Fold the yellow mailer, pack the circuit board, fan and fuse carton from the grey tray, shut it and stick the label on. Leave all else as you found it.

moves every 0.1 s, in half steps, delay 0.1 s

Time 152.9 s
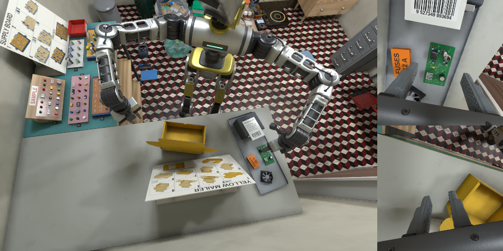C572 R444690319514599498578490562028e421638390 L613715289500600500594500535070e651653352

L506590476
L504562489
L500532494
L499516498
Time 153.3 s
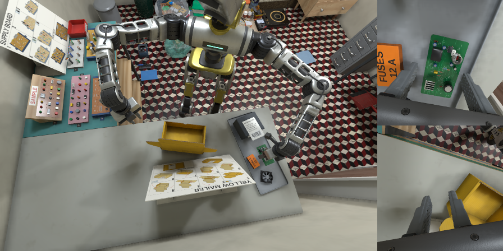C572 R444690319514599498578490562028e421638390 L614731284500600500594500535070e646659347

L500514503
L500510500
hold
L500500500
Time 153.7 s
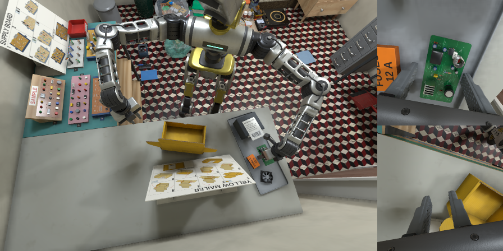C572 R444690319514599498578490562028e421638390 L614733284500600500594500535070e646660346

L500500500500500500497
hold
L500500500500500500497
hold
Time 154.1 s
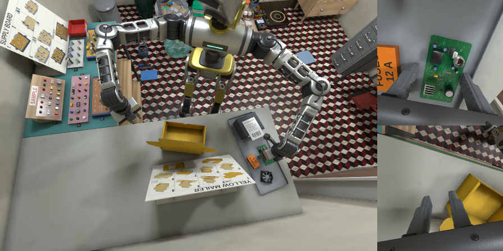C572 R444690319514599498578490562028e421638390 L614733284500600500594500535064e646660346

L500500500500500500497
hold
L500500500500498500497
hold
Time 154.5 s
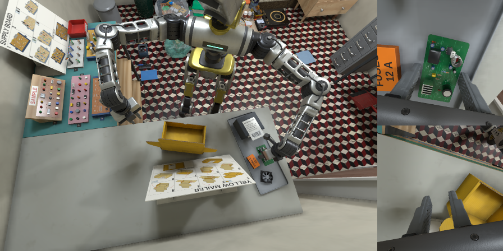C572 R444690319514599498578490562028e421638390 L614733284500600500594500535058e646660346

L500500500500500500497
hold
hold
L500500500500500500497
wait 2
L500492500
L500478500
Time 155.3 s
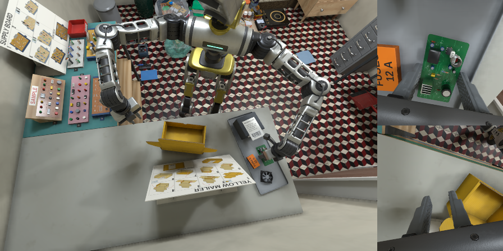C572 R444690319514599498578490562028e421638390 L614733284500600500593500536057e646660346

L500442500e508476506
L500410500e511464507
L496398501
L487406506500502500500
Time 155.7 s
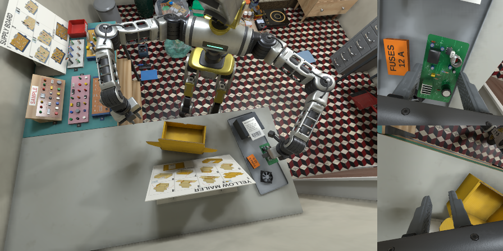C572 R444690319514599498578490562028e421638390 L614719284500600500593500536057e647655347

L453442516500506500500
L417480528502510499500
L398500534502514499500
L398502534500514500500e468492472
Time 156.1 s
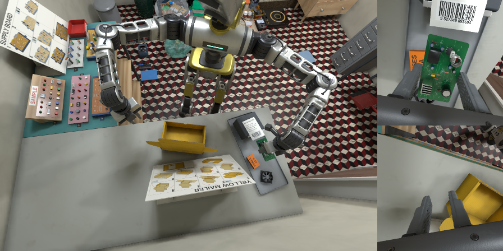C572 R444690319514599498578490562028e421638390 L601709289501600500595500530057e646652346

L399502535501514502500
L399500535501514502500
L399500535500512500500
L400500534500512500500
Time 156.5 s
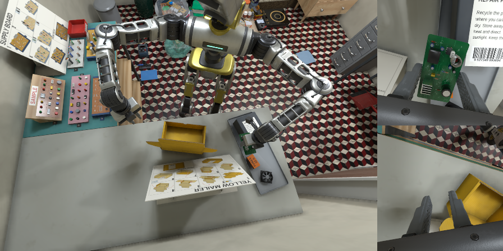C572 R444690319514599498578490562028e421638390 L579709296500600500598500520057e638651340

L399500532501514502500e442496465
L399500532501514502500e435492466
L398500525500512500500e425492466
L395500515498510501500
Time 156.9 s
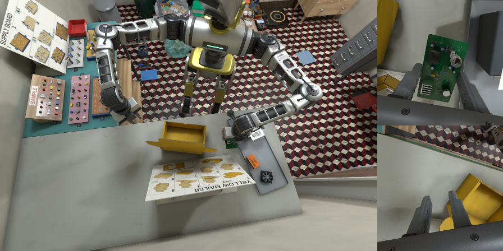C572 R444690319514599498578490562028e421638390 L557709303501600500599499511057e625650332

L393498509498510501500
L393500506500510500500
L395500505500510500500
L395502505501510502500
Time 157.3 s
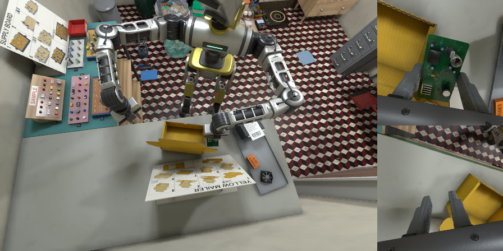C572 R444690319514599498578490562028e421639390 L534709305501600500600499503057e606650326

L395500505500510503500e397502498
L393500503498510501500e394498508
L393500503498510501500e388500516
L393502506500510500500e384506527
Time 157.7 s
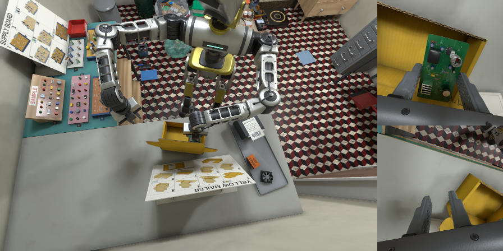C572 R444690319514599498578490562028e421638390 L511709306500600500600500496057e583651326

L393500503498510501500e384504539
L400500503498510501500
L439498502
L480498501
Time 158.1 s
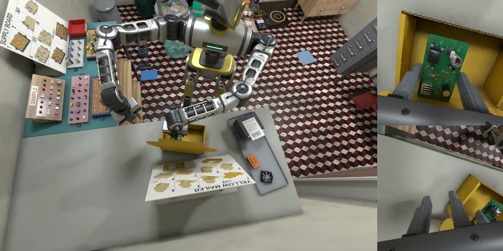C572 R444690319514599498578490562028e422639390 L489709307500600501599500489057e558652334

hold
hold
hold
hold
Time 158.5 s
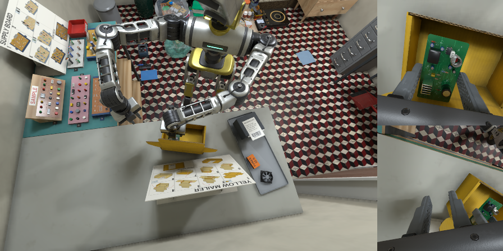C572 R444690319514599498578490562028e422639390 L489709307500600500599500489057e555652336

L500540500
L500580500
L500598500
L500590497
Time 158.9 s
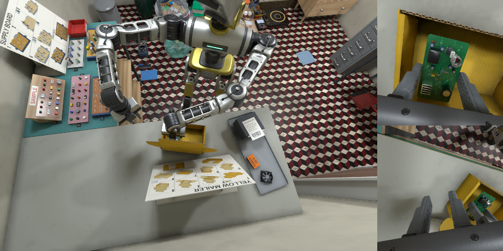C572 R444690319514599498578490562028e422639390 L489720307500600500599500489057e555657336

L500560500
L500530500
L500514500
L500512500500500500509
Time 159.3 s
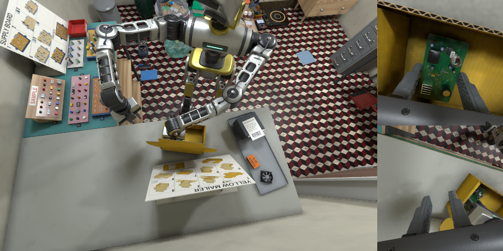C572 R444690319514599498578490562028e422639390 L489732307500600500599500489057e553665338

hold
L500502500
hold
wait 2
L500456500e506470492
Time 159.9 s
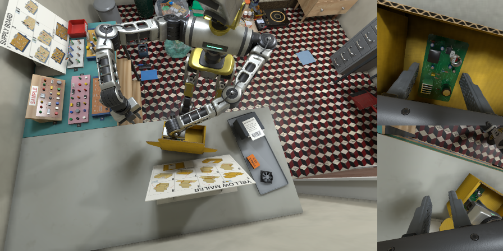C572 R444690319514599498578490562028e422639390 L489733307500600500599500489066e553666338

L500414500e513446487
L500396500
L508406501500500500500
L544440497497502500500
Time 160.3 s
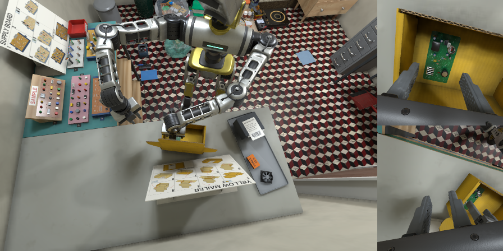C572 R444690319514599498578490562028e421638390 L489716307500600500599500489066e554657336

L584476495
L603496492497500500500e619482458
L604498494496500501500
L603498495496500501500
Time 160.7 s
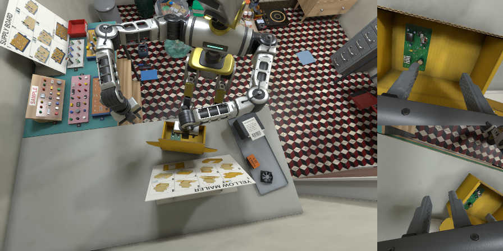C572 R445690319514599498578490562028e421638390 L506710306500600497599500488066e572651328

L603498495497500500500
L603498495497500500500
L603498495496500498500
L604498494494500500500e602490513
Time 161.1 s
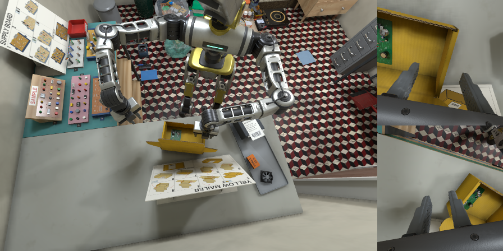C572 R444690319514599498578490562028e421638390 L528709305499600493599500488066e596650325

L603498495
L601496493497502500500
L602496491494502500503
L596498474494500500500
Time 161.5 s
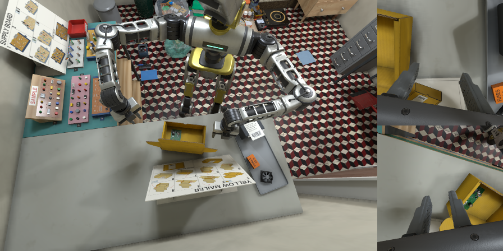C572 R444690319514599498578490562028e421638390 L551709303498599490599500487067e618649329

L592500457496500501500e564498533
L590502448496500501500
L588500447494500500500
L588498447494500500500
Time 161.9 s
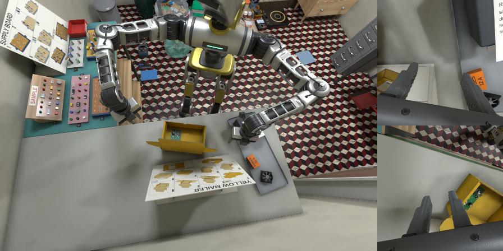C572 R444690319514599498578490562028e421639390 L571709294498599486599501487069e633649337

L588498447494500500504
L588500447493502501500
L588502447493502501500
L590500448494500500500e522500520
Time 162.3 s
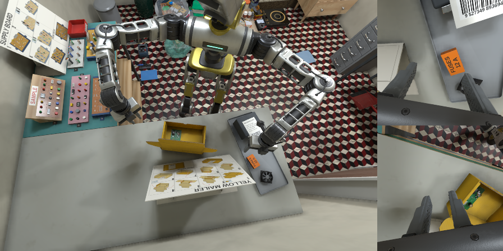C572 R444690319514599498578490562028e421638390 L590709283497598481599500486073e642651343

L590498448494500500500e518496519
Re502494499 L588498447493500501500
L582500452493500501503
L551500470
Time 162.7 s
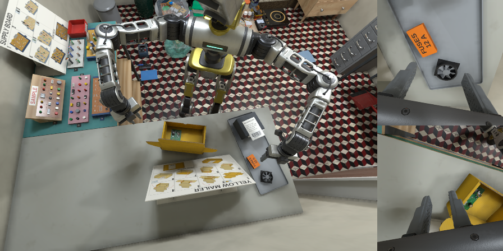C572 R444690319514599498578490562028e422638390 L609708271496597477599500486074e646651347

L518502490
hold
hold
hold
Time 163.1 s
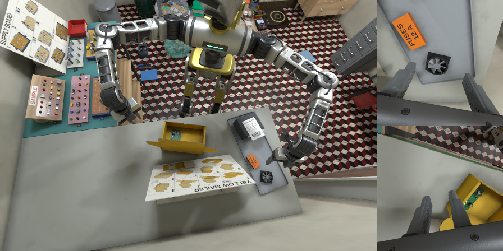C572 R444690319514599498578490562028e422638390 L614708269496597476599500486076e647651347

hold
L495522478
L491544458
L490556448
L491556452
